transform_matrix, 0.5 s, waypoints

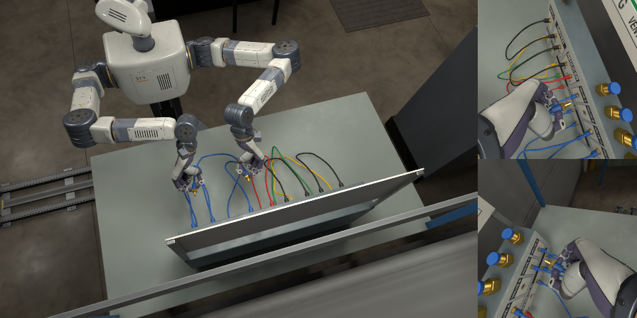R 616 50 269, 62 39 -69, 8 -90 -43, 4, tips 19 33 107, 18 57 109, 6 45 62, -10 44 56, -22 42 51. L 618 222 269, 59 -52 -61, -12 -81 57, 4, tips 17 -32 107, 18 -57 108, 6 -45 63, -11 -44 55, -22 -42 50. Base. Camera 983 63 1350, -37 13 -92, 28 96 2
right matrix: 0.784 0.080 0.616 0.616 -0.212 -0.897 0.387 0.050 0.584 -0.434 -0.686 0.269; gripper: 0.004; thumb: 0.019 0.033 0.107; index: 0.018 0.057 0.109; middle: 0.006 0.045 0.062; ring: -0.010 0.044 0.056; little: -0.022 0.042 0.051
left matrix: 0.798 -0.124 0.590 0.618 0.262 -0.810 -0.525 0.222 0.543 0.573 -0.613 0.269; gripper: 0.004; thumb: 0.017 -0.032 0.107; index: 0.018 -0.057 0.108; middle: 0.006 -0.045 0.063; ring: -0.011 -0.044 0.055; little: -0.022 -0.042 0.050
base: 0.000 0.000 0.000

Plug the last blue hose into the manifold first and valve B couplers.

right matrix: 0.784 0.080 0.616 0.616 -0.212 -0.898 0.386 0.050 0.584 -0.433 -0.686 0.269; gripper: 0.000; thumb: 0.020 0.040 0.102; index: 0.021 0.044 0.101; ring: -0.011 0.044 0.056
left matrix: 0.798 -0.125 0.590 0.617 0.262 -0.810 -0.525 0.222 0.543 0.573 -0.613 0.270; gripper: 0.000; thumb: 0.018 -0.039 0.103; index: 0.021 -0.044 0.100; ring: -0.010 -0.043 0.056; little: -0.022 -0.042 0.051
base: 0.001 0.123 0.000
